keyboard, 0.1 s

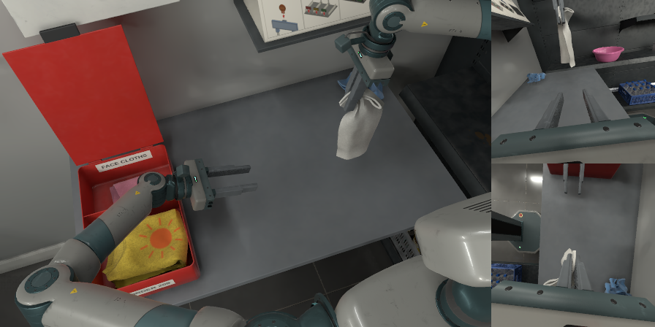R 206 759 662, -16 99 -4, -22 0 98, 7. L -44 940 569, 91 31 29, 30 0 -95, 49. Base. Camera 1126, -5 83 55, 100 6 0

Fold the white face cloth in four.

R> a8 r4 s5 q1 x1 L> a1
